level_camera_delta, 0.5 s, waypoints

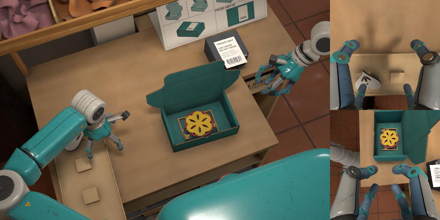R 272 975 565, -54 82 -18, 36 42 83, 40, tips 0 -27 124, 26 0 123, 0 27 123, -26 0 123. L -221 1086 453, -1 100 0, 88 1 -47, 118, tips 0 66 123, 65 0 123, 0 -66 123, -66 0 123. Base. Camera 1168, -2 89 45, 100 2 0

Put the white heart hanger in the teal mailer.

R500500500500500500501t500500500i501500500m500500500r500500500 L393505510500495500500t500500500i500500500m500500500r500500500
